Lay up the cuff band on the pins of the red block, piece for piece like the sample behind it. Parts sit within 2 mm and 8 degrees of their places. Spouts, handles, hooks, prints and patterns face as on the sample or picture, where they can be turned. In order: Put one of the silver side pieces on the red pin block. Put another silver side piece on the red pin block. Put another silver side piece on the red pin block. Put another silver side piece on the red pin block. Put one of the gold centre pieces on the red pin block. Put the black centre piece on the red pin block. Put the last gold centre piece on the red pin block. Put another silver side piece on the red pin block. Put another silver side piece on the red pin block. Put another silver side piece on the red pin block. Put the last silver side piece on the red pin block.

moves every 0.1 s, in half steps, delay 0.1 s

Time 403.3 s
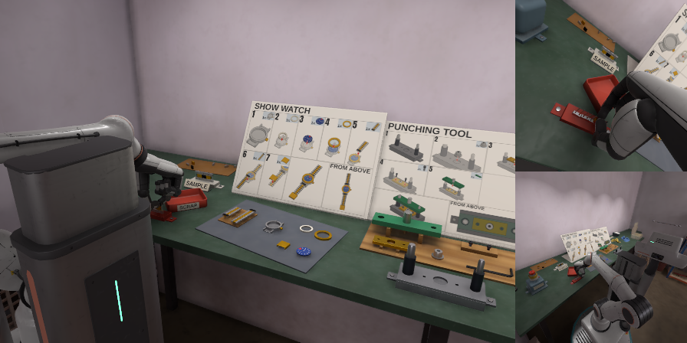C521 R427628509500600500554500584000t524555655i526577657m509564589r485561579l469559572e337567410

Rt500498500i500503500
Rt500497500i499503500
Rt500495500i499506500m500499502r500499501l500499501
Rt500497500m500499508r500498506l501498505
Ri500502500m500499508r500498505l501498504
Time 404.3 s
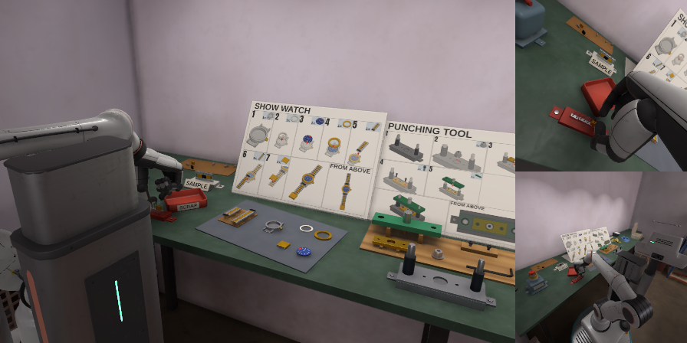C521 R427622510500600500555500584002t524550655i526584657m509563600r486557591l469556581e338566410

R507468586m500500503l501500502
R508486602l501500502
R506496608502500500500m500499502l501499501
R506500608m500499502
R508500608
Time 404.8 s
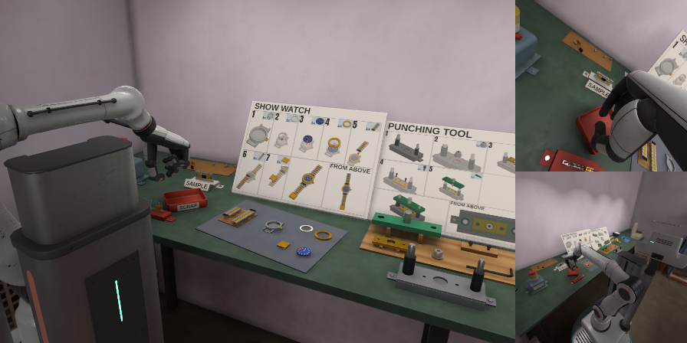C521 R429614533500600499555501584002t524550655i526584656m509562604r486557594l470556584e357556418

R508500606
R506502606
R508500604504502500500
R508500606504504500500
R508500606504516500500
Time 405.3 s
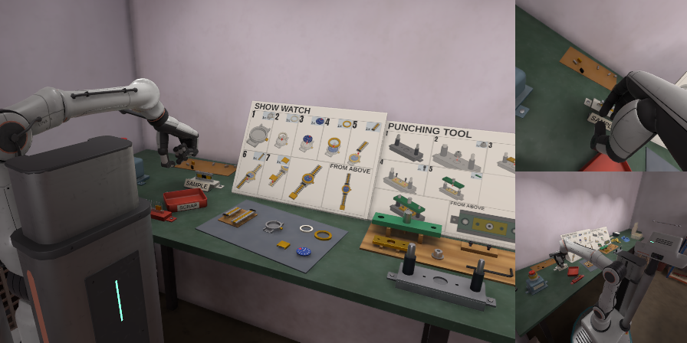C521 R432614561500600498555501583001t524550655i526584656m509561605r486557594l470555584e372551439

R508502608504530500500
R506506604504536500500
R506512604502538498500
R508526598502538498500
R507542588502540498500
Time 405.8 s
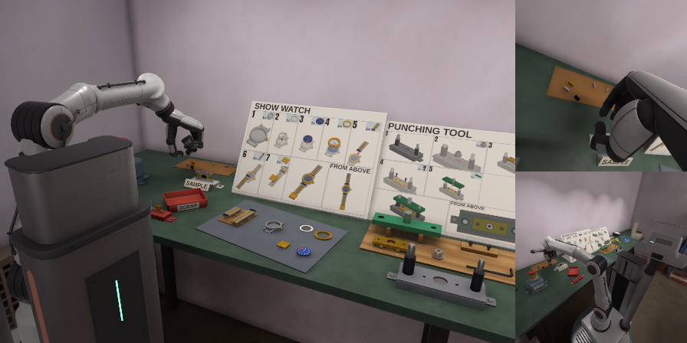C521 R434615590499600499575501567001t524550655i526584656m509561605r486557594l470555584e381554466

R504548566502538498500
R501552548502538500500
R502544528502528500500
R501534516
R502516506
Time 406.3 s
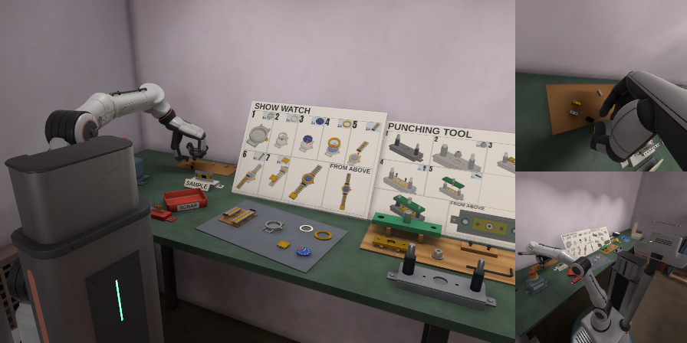C521 R435626606499600499592501540001t524550655i526584656m509561605r486557594l470555584e384564488

R500504500
hold
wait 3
R500498498
R500498496
hold
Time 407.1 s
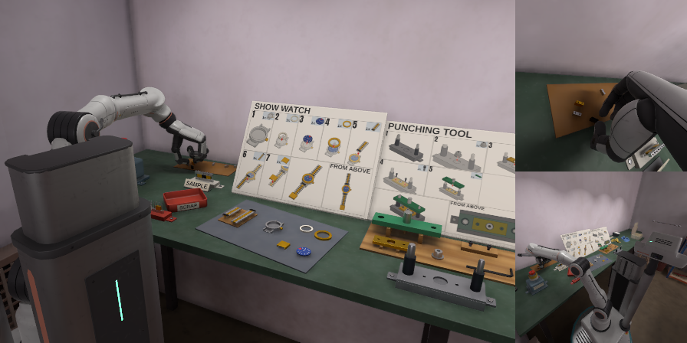C521 R435630607500600500593500538001t524550655i526584656m509561605r486557594l470555584e384564489

hold
R502502504
R502508508t500503500i500497500
R500512506t501502499i500499499
R500510504t501504498i501497498m500500497r500500497l500501498
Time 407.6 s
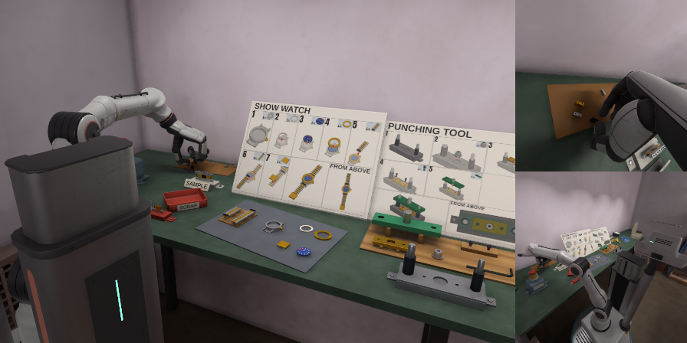C521 R436631608500600500593501538001t524551655i526583657m509561605r486557594l470555584e384565490

R500506500t500499500i500499500m499500500r501500500l500500501
Rt500501500i500498500m500500499r500500499l501500500
R500500498t500503499i500497499m500500496r500501496l501501497
Rt500501501i500499501m500500501r499500501l500500501
Rt500503501i500497501
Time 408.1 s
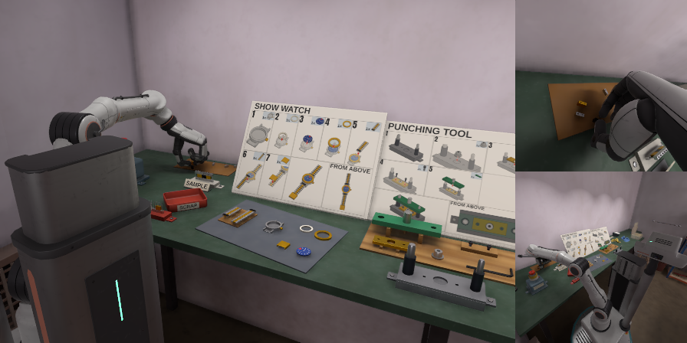C521 R436633609500600500593500538000t525553654i526581656m509561604r486557593l470556584e385565490

Rt500503501i500497501r500500503
Rt500504500i501495500m500501501
Rt499500500i500498500
Rt500501498i500498498m500501500r500500499l501500499
Rt501504498i501496497m500500496r500500496l501500496
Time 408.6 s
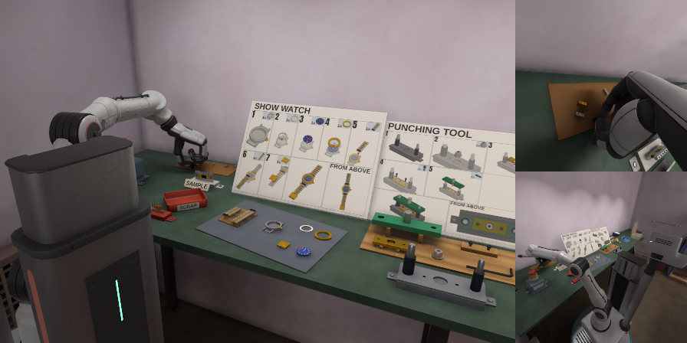C521 R436633609500600500593500538000t524556655i526578658m509562605r486557594l470555585e385565490

Rt501506497i501495497m500500495
Rm500500495r500500496l501501496
Ri501494497m500500495r500500496l501501496
R498488498502498500500m500500496r500500496
R498470498502494500500m500500496r500501496l500501497
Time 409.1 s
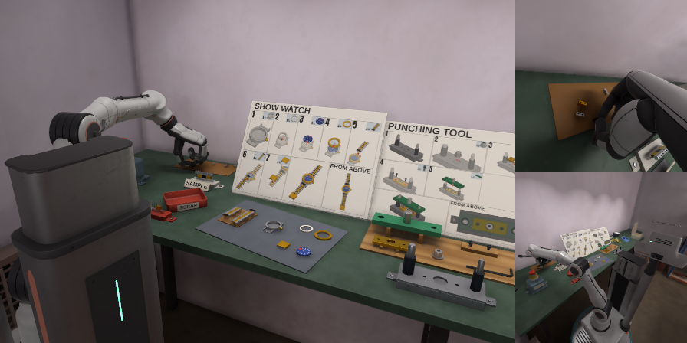C521 R436633609500600500593500538000t524556654i526578657m509562599r486557589l470556580e385565490

R497446488500484498500m500500496r500501496l500501497
R496426470500472500500m500500496r499501496l500501497
R493424444500464500500m500500496r499501496l500501497
R489440416500462500500
R486464399500462500500m500501497r500502498l500501498
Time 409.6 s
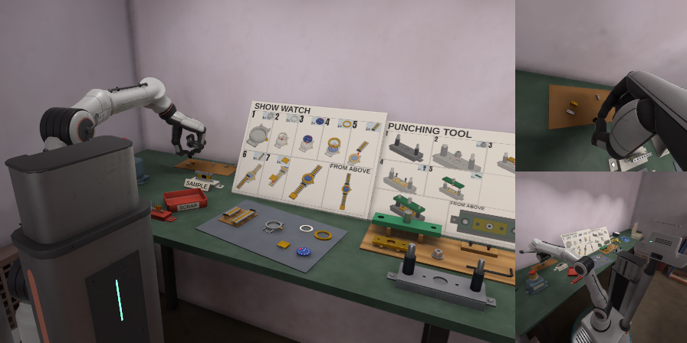C521 R435619602500600500584500555000t524556654i527578657m509562592r486558582l469558574e384559480

R486480389500462500500
R485492387500462500500
R485498387500464500500m500501500r499502499
R485498387498474502500
R486500389
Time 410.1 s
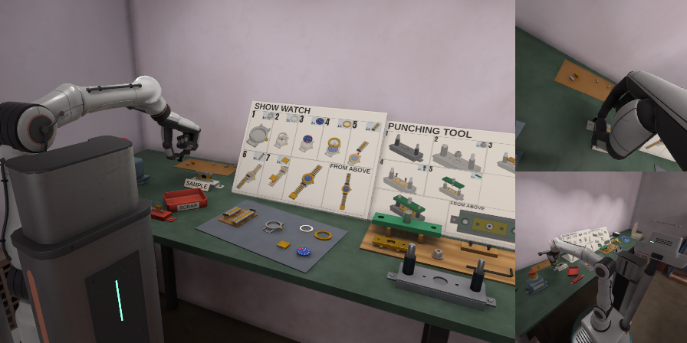C521 R431614573501600501559499581000t524556654i527578657m509563589r486560580l469559572e376551447

R484500389498498502500
R483498387
R484498389
R486500389
R486504391
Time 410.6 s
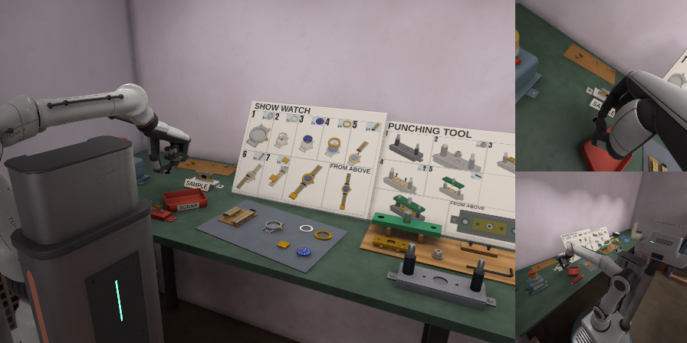C521 R427614543500600502554498584000t524556654i527578657m509564589r485561579l469559572e362555421

R486508393
R486512401
R489518418
R493522442
R496522464
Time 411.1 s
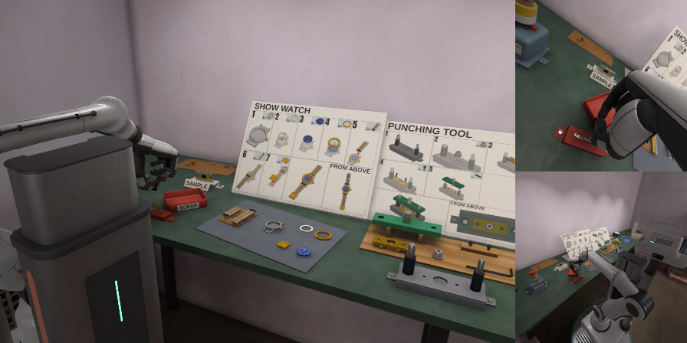C521 R423617516500600502554498584000t524556654i527578657m509564589r485561579l469559572e342566406

R499516480
R500508492
hold
hold
hold
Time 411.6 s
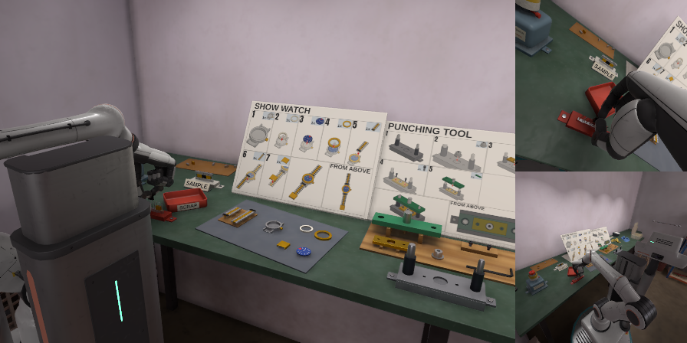C521 R422621511500600501554499584000t524556654i527578657m509564589r485561579l469559572e338568405

hold
hold
R500500502
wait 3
R502500502500502498500
R502502502
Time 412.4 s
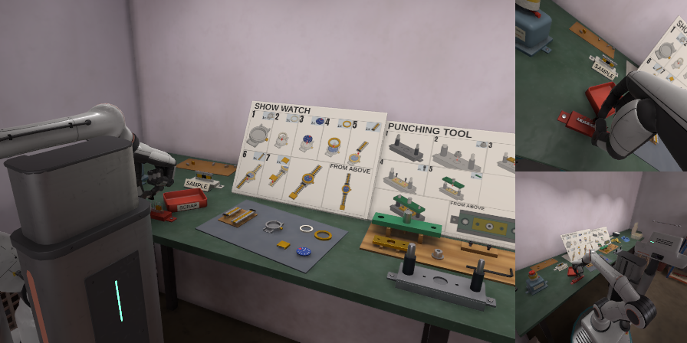C521 R422621511500600501555500584000t524556654i527578657m509564589r485561579l469559572e338568405

R504506500500502500500
R504508502
R504508502
R502510502
R500512500
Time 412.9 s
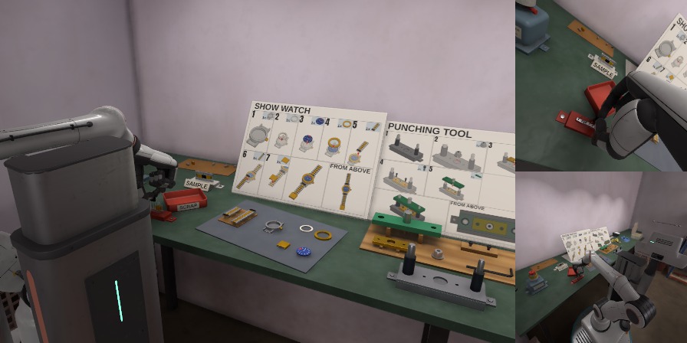C521 R423622511500600500556500583000t524556654i527578657m509564589r485561579l469559572e338568406

R498512500
R498510500
R500510502
R500512502
R500512500
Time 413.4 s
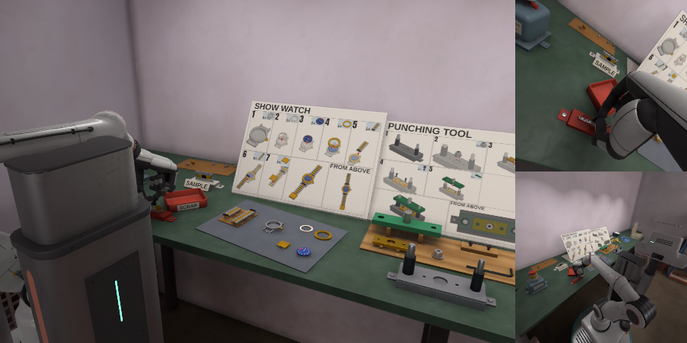C521 R423625511500600500556500583000t524556654i527578657m509564589r485561579l469559572e338568405

R500512500
R500510500t502506497i501495497
R500508502t501503499i500497499
R500502502t499500500i500501500
Rt500499500
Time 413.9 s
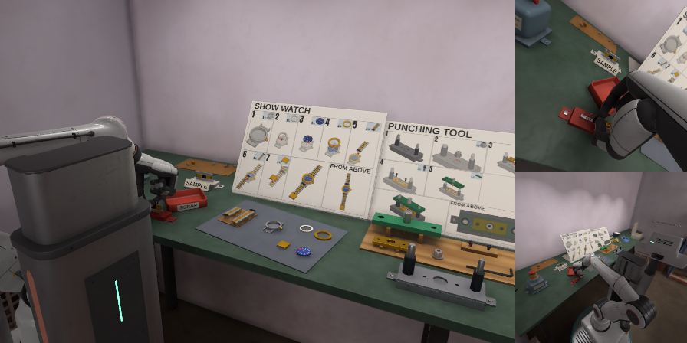C521 R423628511500600501556499583000t525556654i526578657m509564589r485561579l469559572e338568405

Rt500498500i500502500
Rt500497500i500503500
Rt500496500i500504500
Ri499504500m500498507r500499502l500499502
Rt500498500i499502500m500497510r500497509l501497508
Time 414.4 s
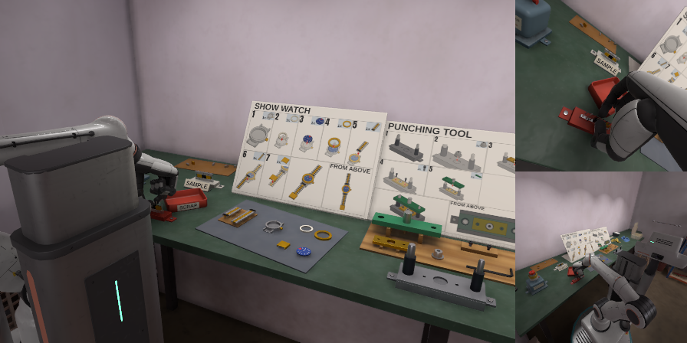C521 R423628511500600501556499583000t524552655i526582657m509564589r485561580l469559572e338568405

R498488500t500499500m500498511r500498506l501498505
R498470500t500499500m500500508l502497505
R501450516m499502505r501498505l501498504
R504440542m499501503
R508446572m500500502r500498504
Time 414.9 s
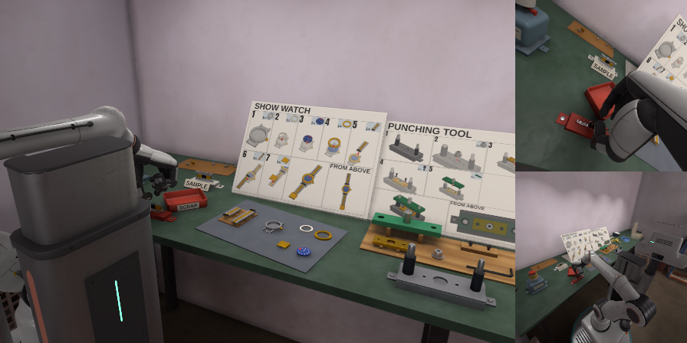C521 R423620513500600501556499583001t524550654i526583657m509562603r486557589l470554581e339567406

R510468598r500500503l500501502
R511486614
R511498616r500501502l500501502
R509500614
R509500618
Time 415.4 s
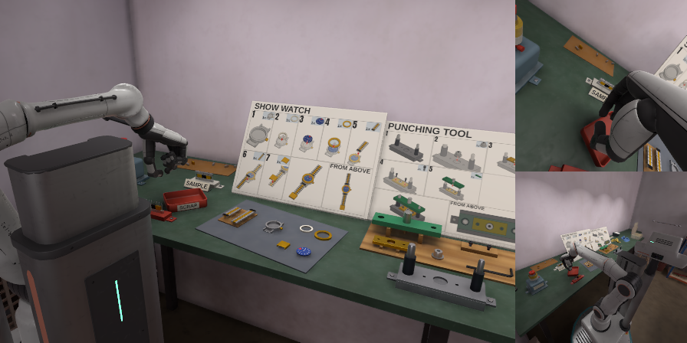C521 R426614540500600499556501583001t524550654i526584657m509561605r486557594l469555584e359556418

R511500618
R510502612
R511500614
R511500614
R513500615504506500500
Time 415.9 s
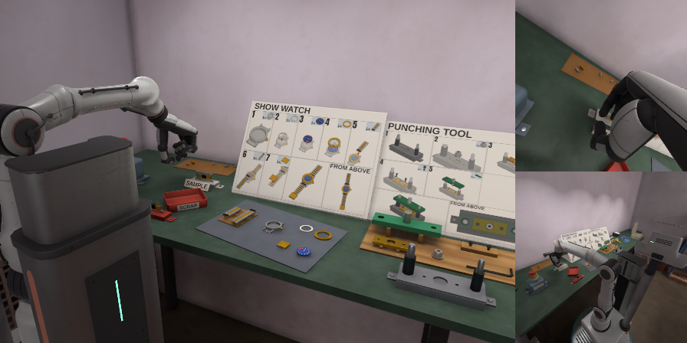C521 R430614571500600499556501583001t524550654i526584657m509561605r486557594l469556585e374551443

R511500616504514500500
R511502614504524500500
R510506612504532500500
R510520610504536500500
R510536604502536498500
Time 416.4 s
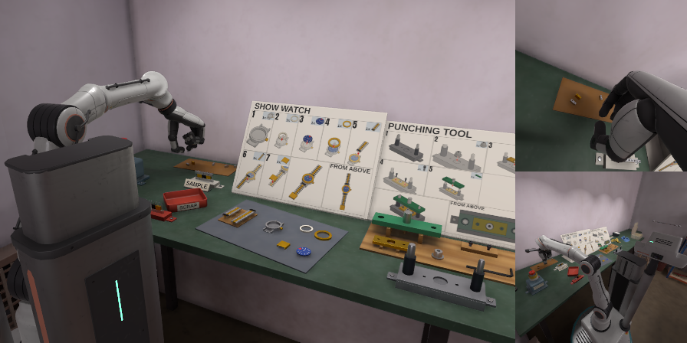C521 R433615601499600499571501570001t524550654i526584657m509561605r486557594l469556585e383557472

R507548582502534498500
R503552558502530498500
R504548538502520498500
R503538520502508500500
R500522508
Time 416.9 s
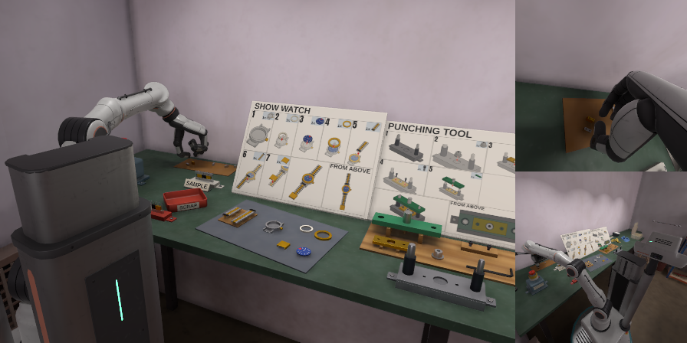C521 R435627618500600499586501551001t524550654i526584657m509561605r486557594l469556585e386570497

R500506500
hold
hold
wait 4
R500496496
hold
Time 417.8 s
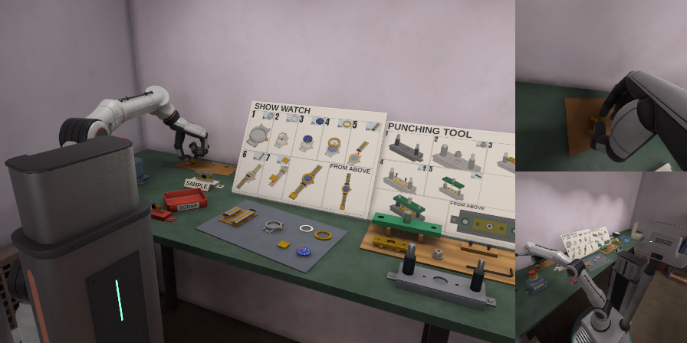C521 R435630620500600500587500550001t524550654i526584657m509561605r486557594l469556585e386571498

hold
hold
R498504506
R499510510t500503500i500497500
R498514508500498500500t500502499i500498499r500500499l501500499
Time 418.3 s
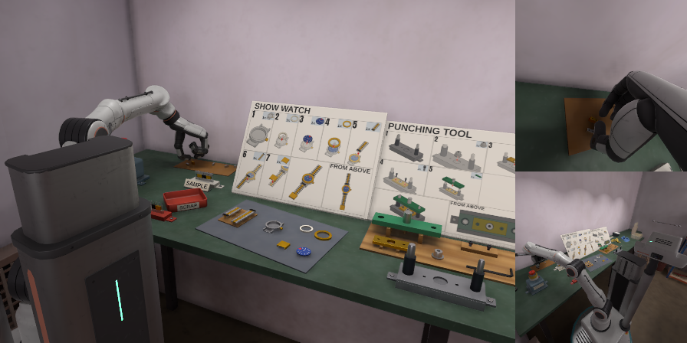C521 R435630620500600500587500550001t524550654i526584657m509561605r486557594l469556585e386571498

R500512504t500501500i500498500r499500500l501500500
R500506500t500501500i500498499
R500502500t500503499i500496498m500500497r500501497l500500498
Rt500499500i500499500m500500501r501500500l500499500
Rt500501499i500498499m500500499r500500499l500500499
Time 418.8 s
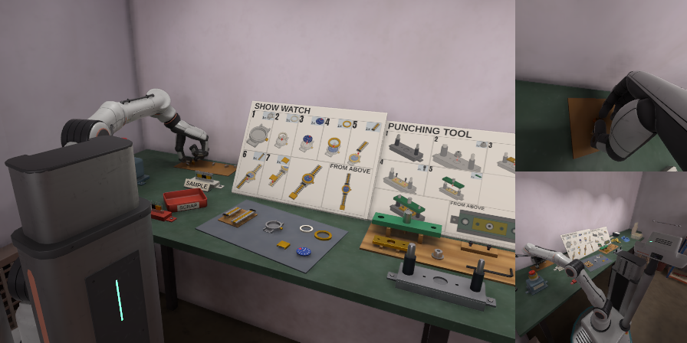C521 R435633621500600500586501551000t524553654i526580656m509561604r486557593l470556584e386572499

Rt500503501i500497501m499501502r500500502l500500501
Ri500496501
Rt500503501i500496501r500500501
Rt500499500i500499500m500500501
Rt500501499i500497498r500500499
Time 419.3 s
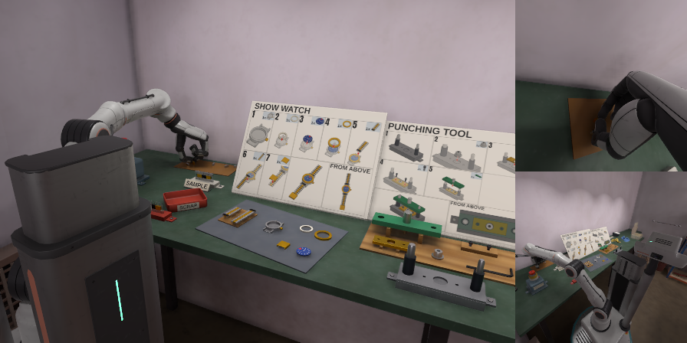C521 R435633621500600500586500551000t524556655i526578658m509562604r486557594l469555584e386572499

Rt500504498i501495497m500500497r500500496l501501497
Rt501507497i502493496m500500495l501501496
Rr500500496
R498496498i501494497m500500495r500500496l501501496
R498480498500498498500m500500496r500500496
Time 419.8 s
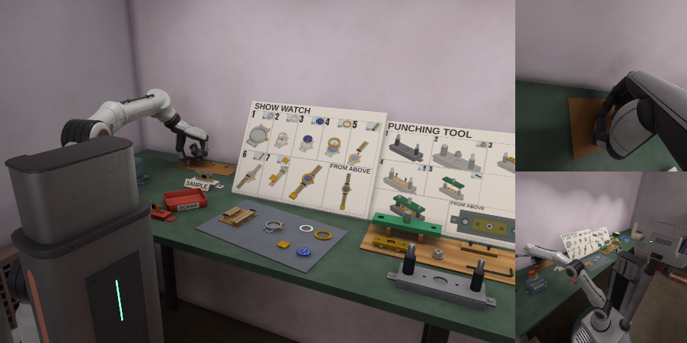C521 R435633621500600500586500551000t525556655i527577657m509561600r486557589l470556580e387572499

R500460494500494498500m500500496r500501496l501501497
R503434478502486500500m500500496r500501496l500501497
R506422458500478500500m500500496r499501496l500501497
R506430432500472500500m500500496r499501496l500501497
R505454410500466500500m500501497l500501497
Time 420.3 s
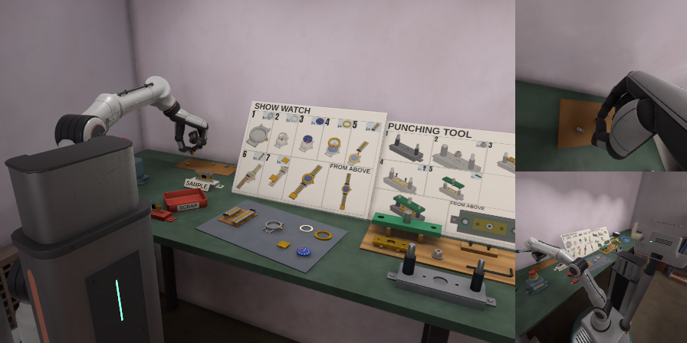C521 R436619615501600500579500561000t524556655i526577657m509562593r486558583l470558575e386567493

R506472393500464500500m500501497r500502498
R502486390500466502500
R499496386500472502500m500502499r500502499
R495498384500480500500
R491498386498488500500
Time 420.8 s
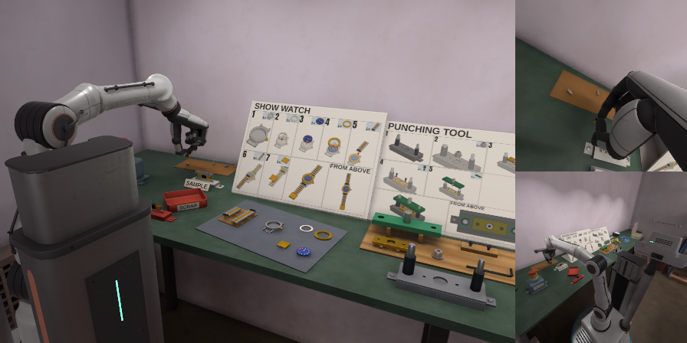C521 R436614587501600501557499582000t524556655i526577657m509564589r486560580l469559572e382554463

R487498385
R485500387
R482500389
R478498389
R475498387
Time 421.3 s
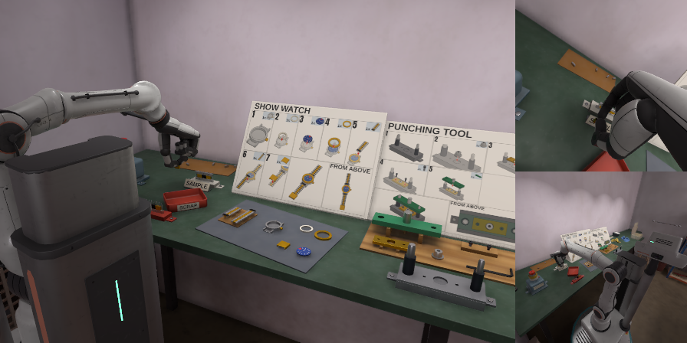C521 R432614556501600502554498584000t524556655i526577657m509564589r486561580l469559572e370551436

R472500391
R468500394
R466502394
R466508402
R469516416
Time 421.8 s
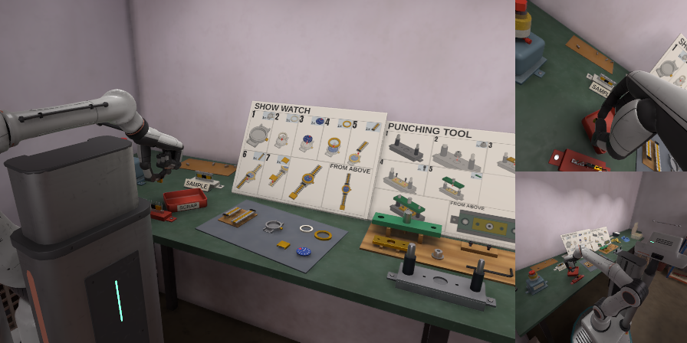C521 R424615527501600502554498584000t524556655i526577657m509564589r486561580l469559572e353559412

R472520434
R479522453
R488520471
R495512486
hold
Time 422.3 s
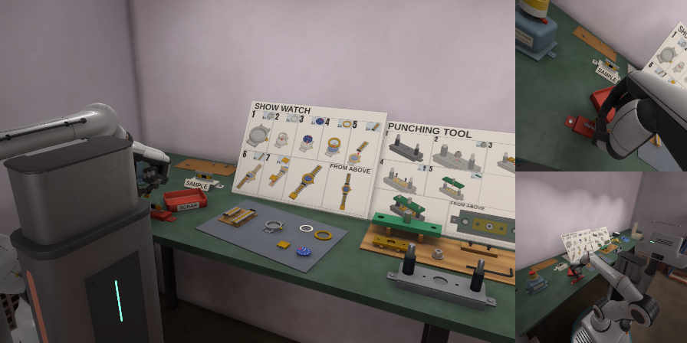C521 R418620513501600501554499584000t524556655i526577657m509564589r486561580l469559572e341569401

hold
hold
hold
hold
R500500502
R500500504
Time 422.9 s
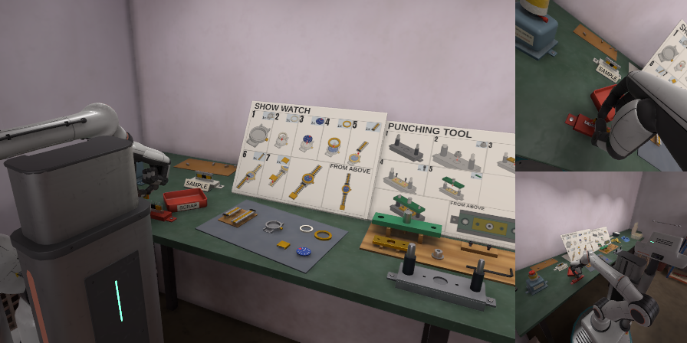C521 R418621513500600500554500584000t524556655i526577657m509564589r486561580l469559572e341569401

hold
hold
hold
R500500500500498500500
R502502502500494500500
R504506504500494500500
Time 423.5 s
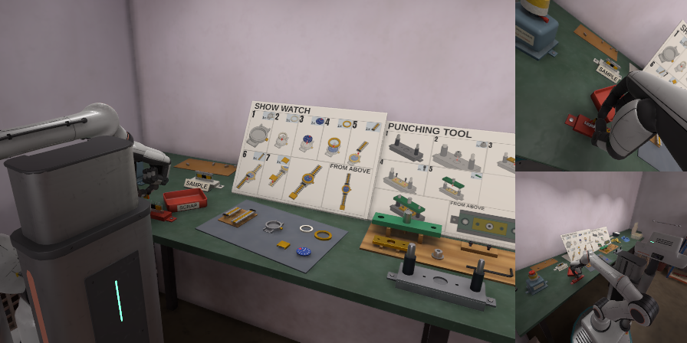C521 R418621513500600500553500585000t524556655i526577657m509564589r486561580l469559572e341569402

R504508504500496500500
R504510502
R502510502
R500512502
R500512500
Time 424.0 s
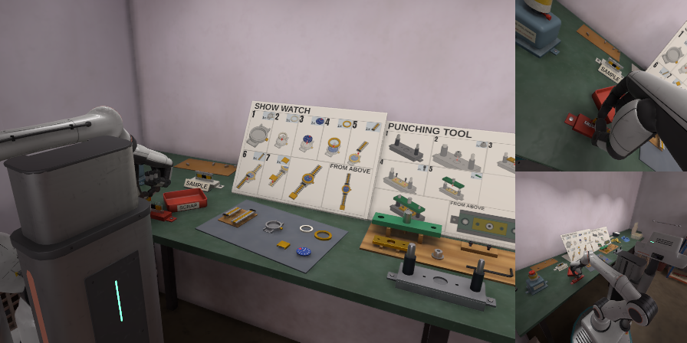C521 R419623514500600500551500586000t524556654i526577658m509564589r486561580l469559572e341568403

R500512500
R500512502
R500514502
R500514502
R500512500
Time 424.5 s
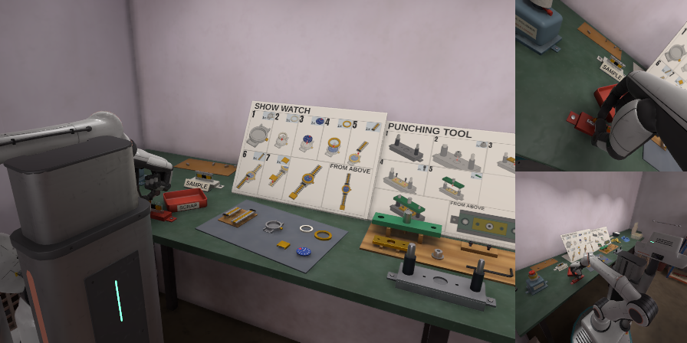C521 R419626514500600500551500586000t524555655i527577657m509564589r486561580l469559572e341568403

R500510500
R500508502t501503498i500497498
Rt500499500i500499500
Ri500501500
Rt500498500i500502500
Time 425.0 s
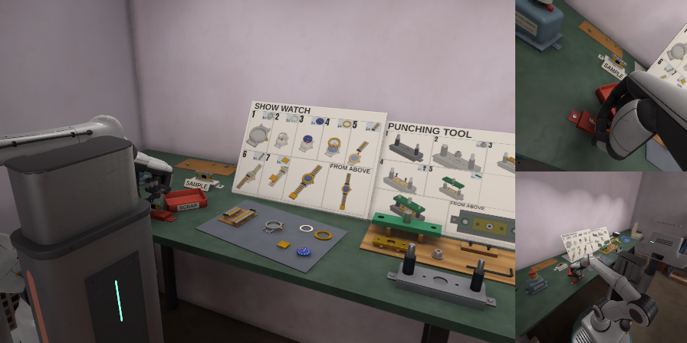C521 R419628514500600500551500586000t524554655i526576657m509564589r486561580l469559572e341568403

Rt500497500i500503500
Rt500497500i500504500
Rt500497500i499505500m500498507r500499502l501498505
Rm500497510r500497509l500498504
R500496500m500498511r500499507l501497508
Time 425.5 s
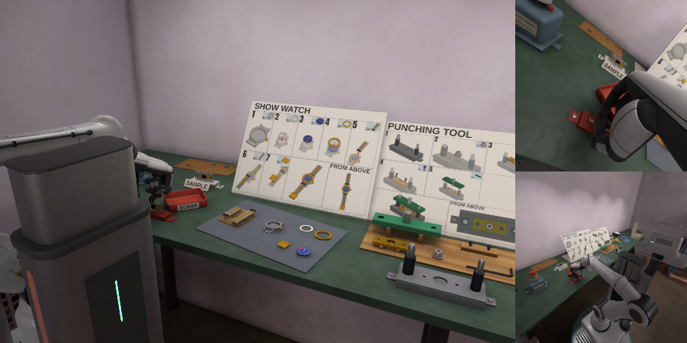C521 R419628514500600500551500586001t524551655i526582657m509563594r486560582l469558575e341568403

R500480500m500498506r500499504
R500462506m500500503r500500503l500500504
R507444524m500500503l500500503
R517440547498502500500r500500503
R526456577500506500500m500501503r500500503l501500502
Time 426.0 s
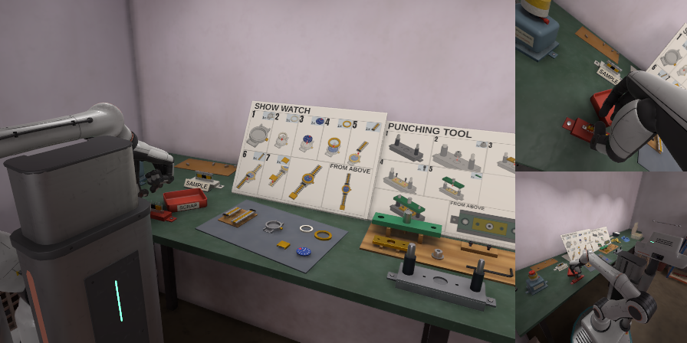C521 R420619517500600500552500586001t524550655i525584657m509561603r486558590l469556582e343567404

R532478596500508500500r500500503l501500502
R532492608500512500500r500499502
R528498607502514500500r500499502
R524500609504516500500
R520500609504516500500
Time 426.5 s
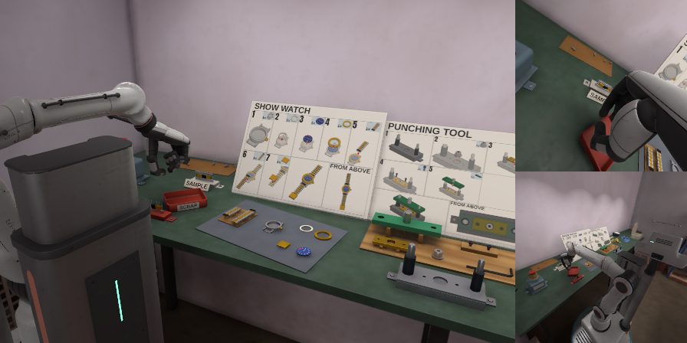C521 R428614543499600499560501580002t524550655i525584657m509561605r486557594l470556585e362555421

R516500609504518498500
R514500611502520498500
R509500614502520498500
R504502612504520500500
R502500610504520500500
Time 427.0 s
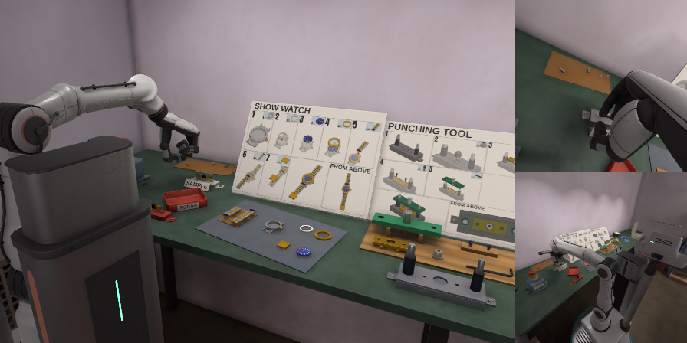C521 R433614573500600498573501568002t524550655i525584657m509562605r486557594l470556585e376551447

R500502608502518498500
R494508609502516498500
R490518607504516500500
R490532597504514500500
R489544585502510498500
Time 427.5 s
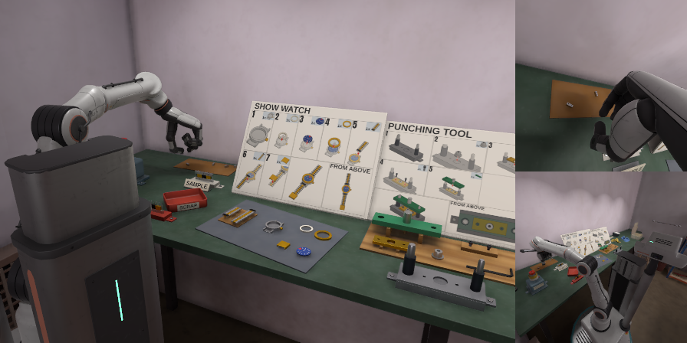C521 R432617602499600499584501555002t524550655i525584657m509562605r486557594l470556585e383558477

R490552563502506498500
R492552543502504500500
R495540524
R497528512
R498514502
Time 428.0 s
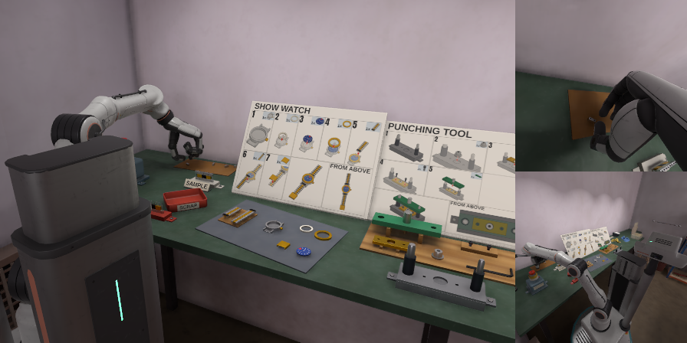C521 R430630616500600499586501551002t524550655i525584657m509562605r486557594l470556585e384567493

hold
R500496498502500500500
hold
R500500500
R500504504
